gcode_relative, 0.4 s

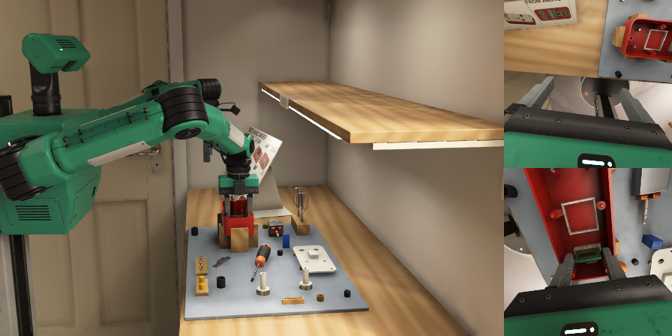R 562 45 101, -1 1 -100, 100 9 -1, 49. L 462 279 239, -1 0 -100, 0 -100 0, 110. Base. Camera 595 -1499 577, 0 98 -21, 100 -1 -1

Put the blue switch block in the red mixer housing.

T1 G91 G1 X0.0 Y0.2 Z11.5 A0.1 B0.2 C0.1 S55.9
